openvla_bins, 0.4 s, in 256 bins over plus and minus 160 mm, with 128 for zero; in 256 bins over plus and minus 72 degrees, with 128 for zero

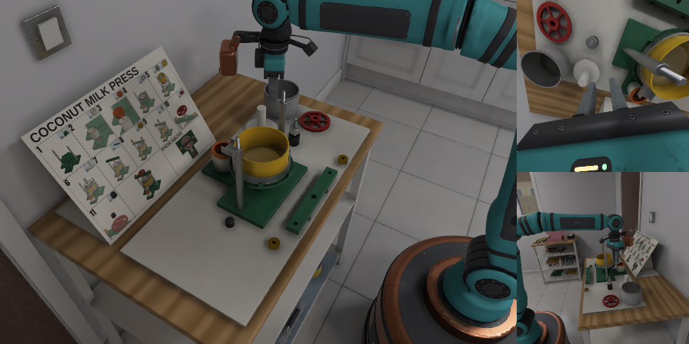R 36 -202 1024, -1 70 72, -2 72 -70, 24. Camera 792, 0 -69 -72

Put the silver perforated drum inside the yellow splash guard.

144 113 190 128 128 128 56
